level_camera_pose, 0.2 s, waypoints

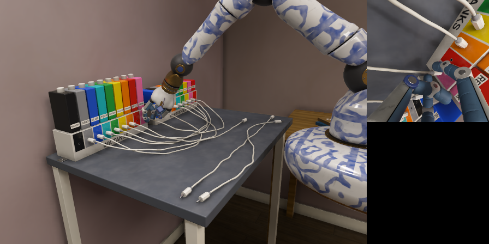R -127 299 962, -48 82 32, -68 -57 45, 27, tips 0 29 103, 16 9 147, -15 9 147. Base. Camera 352, -1 31 95, 100 4 0
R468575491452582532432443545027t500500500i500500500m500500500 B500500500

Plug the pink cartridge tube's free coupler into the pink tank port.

R468575491453582532431443545013t500500499i490494498m510494498
